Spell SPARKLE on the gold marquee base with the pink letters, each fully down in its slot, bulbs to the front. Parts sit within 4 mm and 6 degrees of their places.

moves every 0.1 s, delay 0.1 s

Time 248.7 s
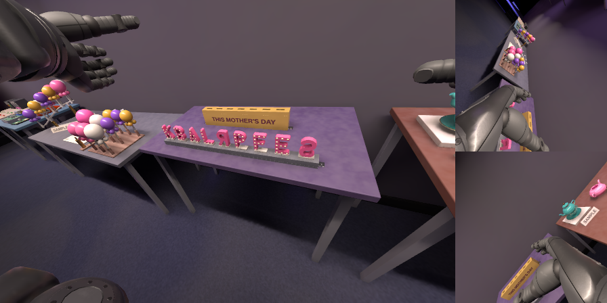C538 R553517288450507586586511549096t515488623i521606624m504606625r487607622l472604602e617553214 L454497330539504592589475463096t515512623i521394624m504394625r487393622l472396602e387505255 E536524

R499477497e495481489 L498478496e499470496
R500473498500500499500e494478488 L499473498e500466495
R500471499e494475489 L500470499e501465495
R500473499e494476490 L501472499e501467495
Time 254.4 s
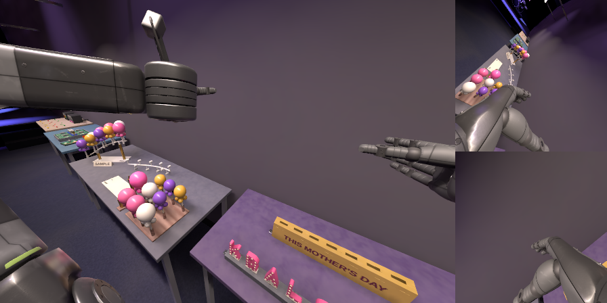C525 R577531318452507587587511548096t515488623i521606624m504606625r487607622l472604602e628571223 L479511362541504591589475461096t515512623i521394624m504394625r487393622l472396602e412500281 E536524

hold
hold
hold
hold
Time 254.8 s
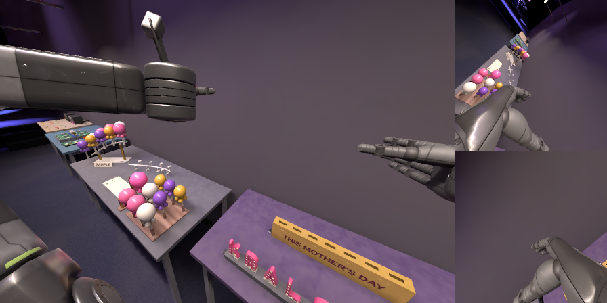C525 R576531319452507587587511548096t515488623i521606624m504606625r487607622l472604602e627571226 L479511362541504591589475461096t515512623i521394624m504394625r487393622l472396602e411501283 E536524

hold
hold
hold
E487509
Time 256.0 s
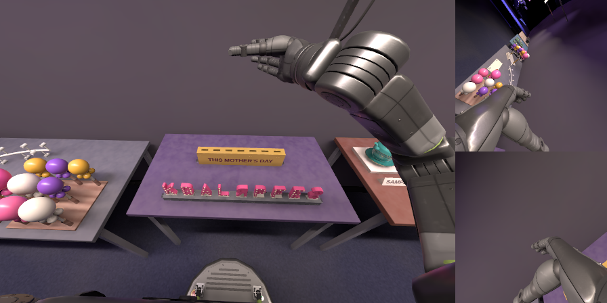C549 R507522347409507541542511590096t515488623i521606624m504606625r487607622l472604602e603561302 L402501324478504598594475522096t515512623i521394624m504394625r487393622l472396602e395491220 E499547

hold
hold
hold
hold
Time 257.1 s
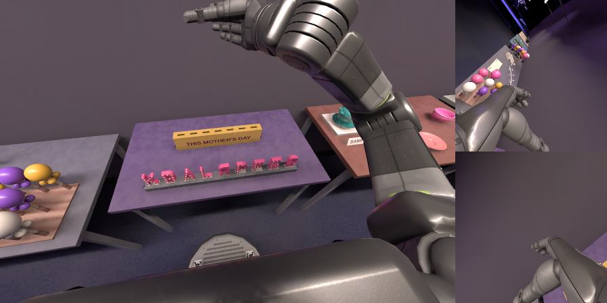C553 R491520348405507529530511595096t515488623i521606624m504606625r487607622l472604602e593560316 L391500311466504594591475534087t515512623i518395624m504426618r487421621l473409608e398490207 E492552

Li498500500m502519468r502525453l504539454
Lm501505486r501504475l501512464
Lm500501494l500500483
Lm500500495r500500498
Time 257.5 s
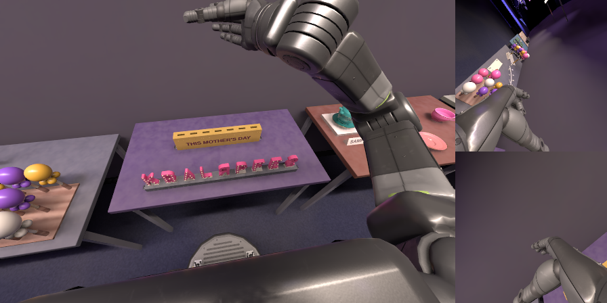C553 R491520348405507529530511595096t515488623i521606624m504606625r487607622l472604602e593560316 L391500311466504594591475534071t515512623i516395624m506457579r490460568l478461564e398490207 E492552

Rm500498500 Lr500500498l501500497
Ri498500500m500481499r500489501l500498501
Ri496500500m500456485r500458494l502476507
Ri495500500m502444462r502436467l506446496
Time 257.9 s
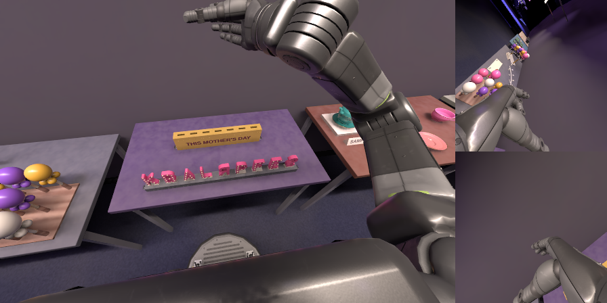C553 R491520348405507529530511595096t515488623i520606624m504595625r487600622l472603603e593560316 L391500311466504594591475534072t515512623i516395624m506456574r490460566l479461560e398490207 E492552

Rm502457456r503448447l507438468
Ri498500500m502481468r502476454l504461454
Rm501495486r501496475l502487462
Rm500499493r500500493l500501483
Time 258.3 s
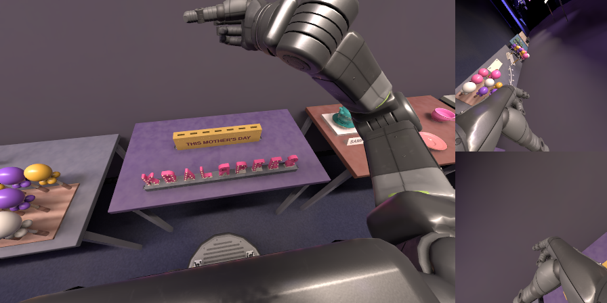C553 R491520348405507529530511595071t515488623i516604624m506544580r490540571l478538570e593560316 L391500311466504594591475534072t515512623i516395624m506456574r490460566l479461560e398490207 E492552

Rm500500495
Rr500500498l501500498 Le492505504
Le481513510
Le474520515
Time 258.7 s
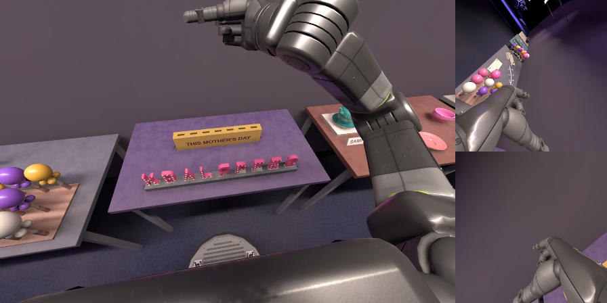C553 R491520348405507529530511595072t515488623i516605624m506544575r490540567l479539560e593560316 L391500311466504594591475534072t515512623i516395624m506456574r490460566l479461560e396490207 E492552

Le473522517
Le475522518
Rt500502500i500499500 Lt500498500i500501500e478521518
R503504501497500500500t500507502i499493502 L496503501498500500500t500493502i499507502
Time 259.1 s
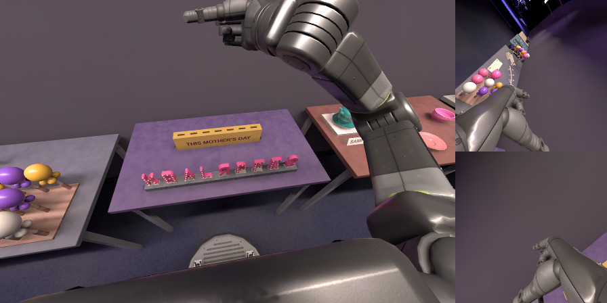C553 R491520348405507529530511595072t515488623i516605624m506544574r490540566l479539560e593560316 L391500311466504594591475534072t515512623i516395624m506456574r490460566l479461560e387498214 E492552

R505510502493501499500t500512501i500489501 L490508502496501500500t500488501i500511501
R509517503488503499500t500515501i500485501 L481517503492503499500t500485501i500515501
R511523504483504498500i500488500 L473527505488504499500i500512500
R512527505481504498500t500510500i500489500 L468536507484506499500t500490500i500511500
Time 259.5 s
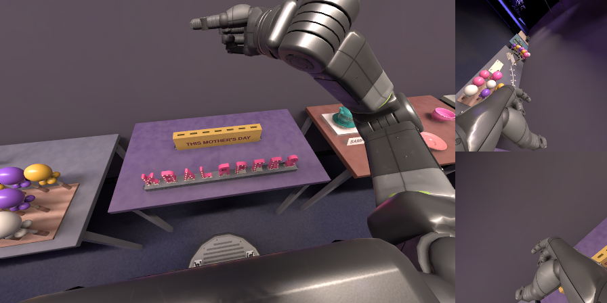C553 R493525348405511530532521592051t515502625i515591625m506544574r490540566l479539560e593560315 L385505312469512594591477533051t515498625i515409625m506456574r490460566l479461560e380506215 E492552

R513528505480505497500t500511500i500488500 L468542509483507499500t500489500i500512500
R514528505481506497500t500512500i500488500 L474545510483509499500t500488500i500512500
R515528504481507497500t500510500i500488500 L480546510483509499500t500490500i500512500
R516528504481508497500t500509500i500495500 L486547511484511499500t500491500i500505500
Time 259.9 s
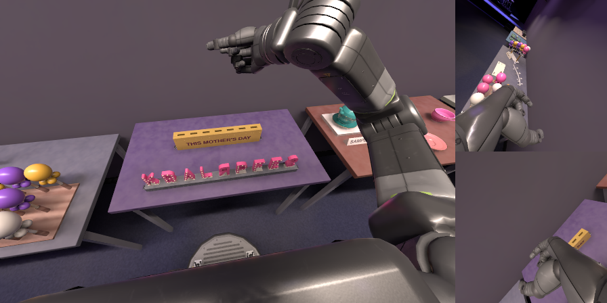C553 R499537351408523533540544581031t515514625i515577626m506544574r490540566l479539560e596561314 L373523315479535592594483528031t515486625i515423626m506456574r490460566l479461560e372521214 E492552

R517528503482509497500t500508500i500495500 L490547511485512500500t500492500i500505500
R517527503482509496500t500504499i500492499l500500499 L495548512485512500500t500496499i500508499l500500499
R517527503482510496500t500499500i500499500 L499548512486513500500t500501500i500501500e492542509
R518526502483511496500t500502500i500498500 L504547511487514501500t500498500i500502500e492546512
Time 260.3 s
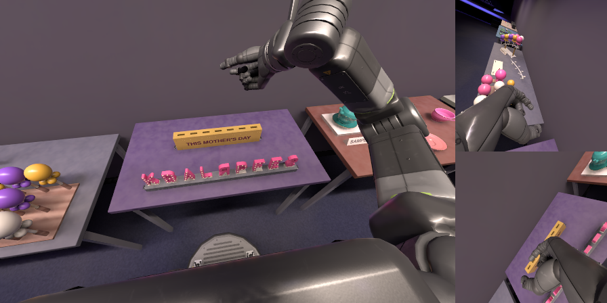C553 R505549352414536536551560561019t515523624i516569625m506544574r490540566l479539560e597561314 L370544320494554584598487515019t515477624i516431625m506457574r490460566l479461560e368537215 E492552

R518527502484511496500t501514497i501489497m500500498r500501498l500500499e499501500 L508547512487515501500t501486497i501511497m500500498r500499498l500500499e496547512
R519527501484512495500t500501500i500499500m501500500r500501500l500500501e505495498 L513546512488515501500t500499500i500501500m501500500r500499500l501500500e498536511
R519526501484512495500t499499500i499502500m500500501l500500501e509487496 L515546511489515501500t499501500i499498500m500500501e499530507
R520525500485513495500t499494501m500500501r500500501e511482495 L520544510490516502500t499506501m500500501r500500501l500500501e501527507
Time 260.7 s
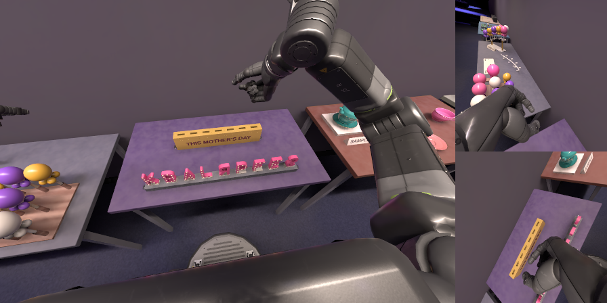C553 R513561352423550539563568537011t515528623i516565624m507543573r490540565l479539559e598561313 L374564324510568573599489497011t515472623i516435624m507457573r490460565l479461559e366554220 E492552

R520526500485513495500e510482495 L523543510490517502500e501523507
R521525500486514494500e508481496 L526541510491517502500e502520508
R521525500487514494500e506485497 L528541510492517502500e503521509
R521524500487514494500e504488498 L531539509493518502500e504523510
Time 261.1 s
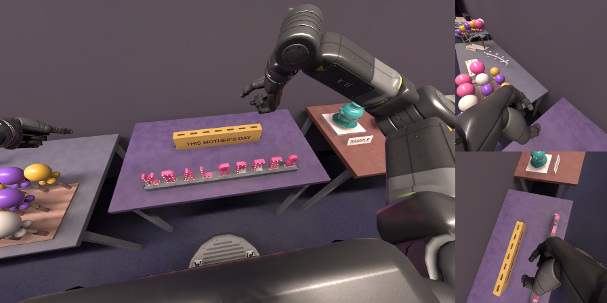C553 R521572353435563542573568510017t515524624i515569625m506544574r490540566l479539560e602554311 L383582328524577559596490475017t515476624i515431625m506457574r490460566l478461560e366564223 E492552

R521525499488515494500e503488498 L533538508494518502500
R522524499488516493500e502483498 L536537507494518502500
R522524498489515493500e501482498 L538535507495519502500
R522523499489515492500e499488500 L538533506496519503500
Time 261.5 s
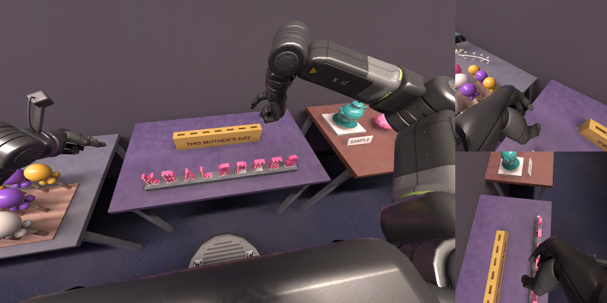C553 R530583353450576542578561483017t515524624i515569625m506544574r490540566l479539560e603549310 L397599331535583544587489452017t515476624i515431625m506457574r490460566l478461560e368574227 E492552

R522525498490516492500e498492501 L540533505497519503500
R522524498491516492500e497493502 L542530505498519503500
R522524498491517492500e496492501 L543529504498519503500
R523524497492517491500e494495503 L544528502499519503500
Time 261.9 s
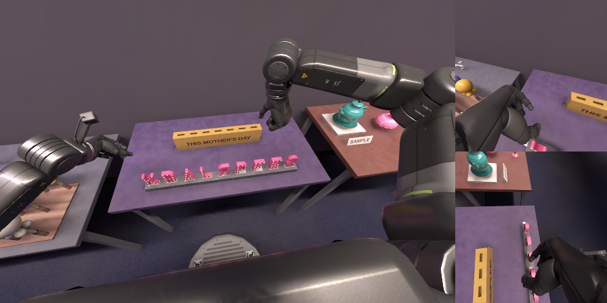C553 R539593352468586540577548458018t515524624i515569625m506544574r490540566l479539560e603544310 L413612332541586530572490431017t515476624i515431625m506457574r490460566l478461560e372584232 E492552

R522523497492516491500e493492503 L544526501499519503500
R522524497493516491500e494494503 L545525500500519503500
R522523498494517491500e492495504 L546523499501519504500
R523524497494517490500e492501505 L546522498502519504500
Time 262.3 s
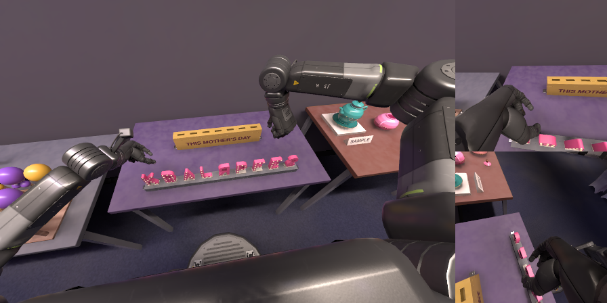C553 R549604351488593536570534437018t515524624i515569625m506544574r490540566l479539560e600541311 L431623332544588518551492415017t515476624i515431625m506457574r490460566l478461560e377593238 E492552

R523524497494517490500e492507506 L546521498502519503500
R522524497495517490500e490503506 L545518497503518503500
R522525497496517489500e489503507 L544516496503517503500
R522524497496516489500e490508506 L537512495503514502500
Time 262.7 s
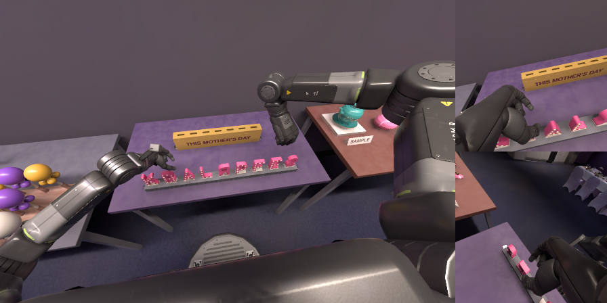C553 R558614350510595529556519419018t515524624i515569625m506544574r490540566l479539560e597543313 L450632331543590509528497404017t515476624i515431625m506457574r490460566l478461560e383601243 E492552

R522524497496516489500e491513506 L526508496502511502500
R522524497497517489500 L514503498502506501500
R521525497498517488500
R521524497498516488500 L501499499
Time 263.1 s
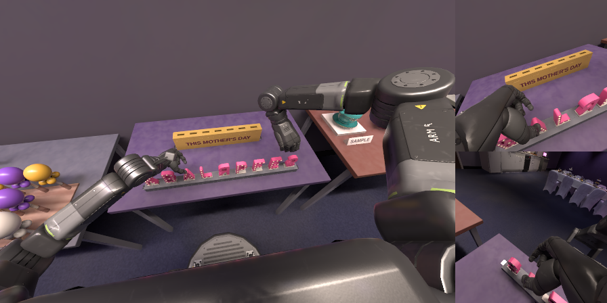C553 R568624348530593519537507407018t515524624i515569625m506544574r490540566l479539560e593546315 L459635330542591506515500401017t515476624i515431625m506457574r490460566l478461560e388604246 E492552

R520524497498516489500
R517520498499513490500
R513515498500510492500
R508507498500505496500
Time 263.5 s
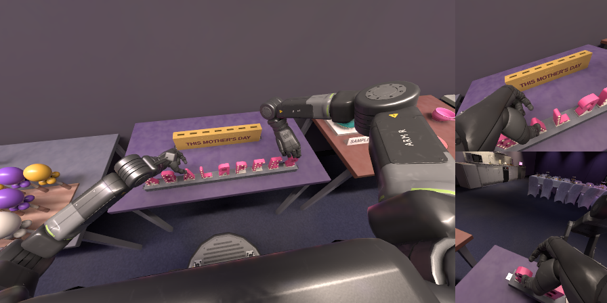C553 R576633347547588509518500402018t515524624i515569625m506544574r490540566l479539560e589554317 L459635330542591507515500401017t515476624i515431625m506457574r490460566l478461560e388605246 E492552

hold
R501499499
R500499500500500500500
hold
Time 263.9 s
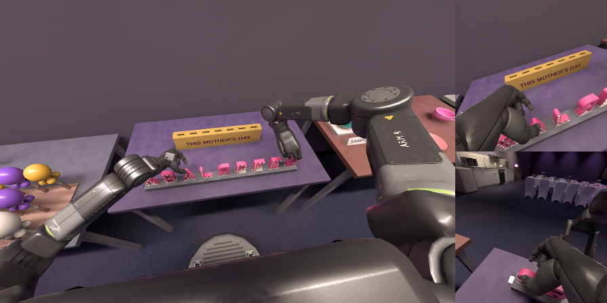C553 R578635347549587507515500401018t515524624i515569625m506544574r490540566l479539560e588556318 L459635330542591507515500401017t515476624i515431625m506457574r490460566l478461560e388605246 E492552

hold
L500499499
hold
R500498498 L500498498
hold
R500498498 L500498498
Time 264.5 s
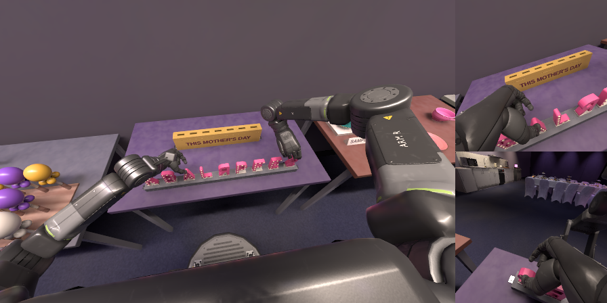C553 R578635347549587507515500401018t515524624i515569625m506544574r490540566l479539560e588556318 L459635330542591507515500401017t515476624i515431625m506457574r490460566l478461560e388604246 E492552

hold
hold
R500502499
R500506500
R500512500
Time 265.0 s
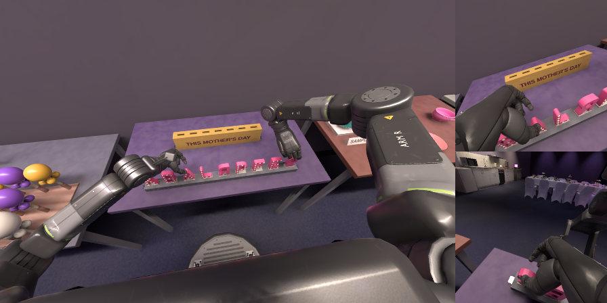C553 R578635347549587507515500401018t515524624i515569625m506544574r490540566l479539560e588556318 L459634330542591507515500401017t515476624i515431625m506457574r490460566l478461560e387604246 E492552

R499515500t500503500i500498500
R499514499t500505500i500496500
R500509499501500500500
R500504499t500504500i500496500
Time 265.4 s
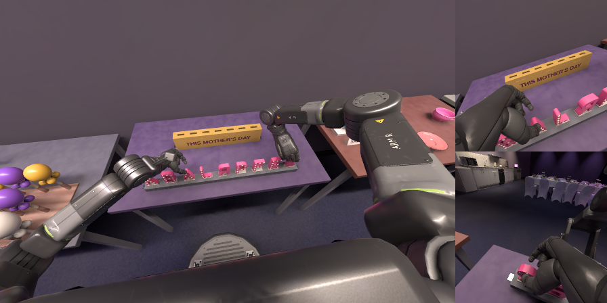C553 R578640347550587507515500401015t515526624i515568625m506543574r490540566l479539560e586560318 L459634330542591507515500401017t515476624i515431625m506457574r490460566l478461560e387604246 E492552

Rt500503500i500496500
R500499499t500503500i500496500
Rt500503500i500496500
Rt500503500i500496500
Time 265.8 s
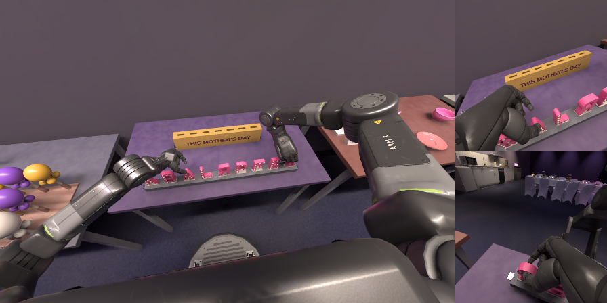C553 R578641347550586508515500401008t515530624i515563625m506543574r490540566l479539560e586560318 L459634330542591507515500401017t515476624i515431625m506457574r490460566l478461560e387604246 E492552

R500498499t500499500i500498500
R500493499t500503499i500497499l500500499
R500485500t501508498i501493498m500500497r500500497l501500498
R500474503500499500500t501512497i501490497l501500497
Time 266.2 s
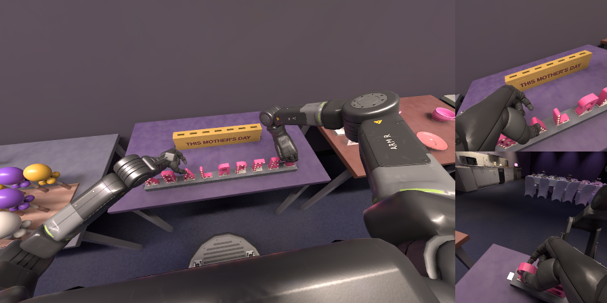C553 R578641347550587508515500401007t515530624i515561625m506543574r490540566l478539560e586560318 L459634330542591507515500401017t515476624i515431625m506457574r490460566l478461560e387604246 E492552

R499466508500497500500m500500497r500500497
R495468520500492500500t501511497i502489497m500500497r500500497l501500497
R491475530500486500500m500500497r500500497
R482484527500482500500m500500497r500500497l501500498
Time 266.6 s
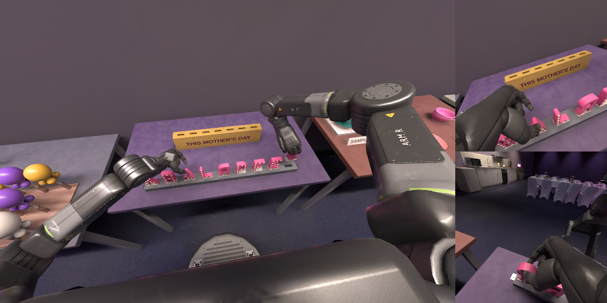C553 R577630352549587510520500402005t515533624i515561625m506544571r490540563l479539557e586554319 L459634330542591507515500401017t515476624i515431625m506457574r490460566l478461560e387604246 E492552

R476490518500480499500m500500497r500500497l500500498
R473493509500480499500
R472494505500480500500m500500497r500501497l500500498
R472495503500480500500
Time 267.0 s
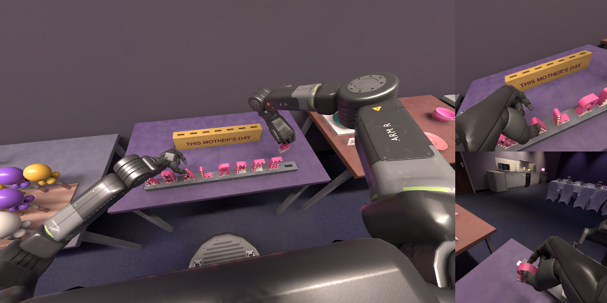C553 R568625361545587522545500411005t515532624i516560625m507544567r490540559l479539554e578551321 L459634330542591507515500401017t515476624i515431625m506457574r490460566l478461560e388604246 E492552

R471496502501480500500m500500497l500501498
R471496501501480500500e484491503
R471496500500480500500m500501498r499501499e485490502
R471496500500480500500
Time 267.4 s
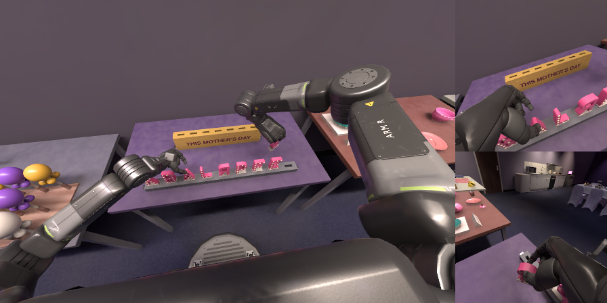C553 R556624362537586534568500426005t515532624i516560625m507544564r490541557l479540552e572548322 L459634330542591507515500401017t515476624i515431625m506457574r490460566l478461560e388604246 E492552

R472497499500481500500l500501499
R471496500500480500500r500502499
R472496499500480500500
R472497499500480501500
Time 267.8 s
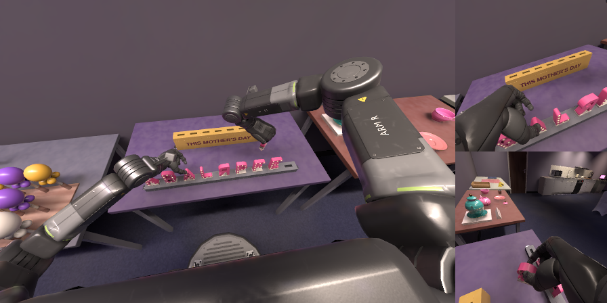C553 R544622363526586543586500448005t515532624i516560625m507545563r490542556l478541551e567545323 L459635330542591507515500401017t515476624i515431625m506457574r490460566l478461560e388604246 E492552

R472497499500480501500
R471496499500480500500
R472496498500481500500
R472497498500480500500
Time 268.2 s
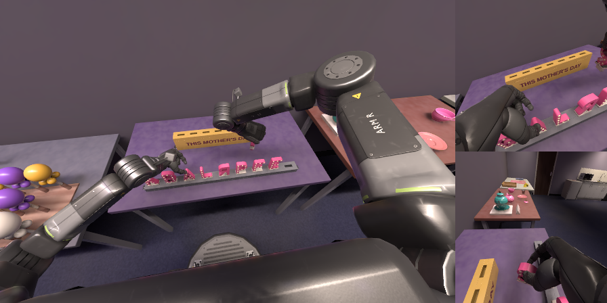C553 R532621363513587548597500474005t515532624i516560625m507545563r490543556l478541551e562543323 L459634330542591507515500401017t515476624i515431625m506457574r490460566l478461560e388604246 E492552

R472497499500480500500
R472497499500480500500 L501499499
R473496499500480501500e494498500
R472497498500480501500e498504500
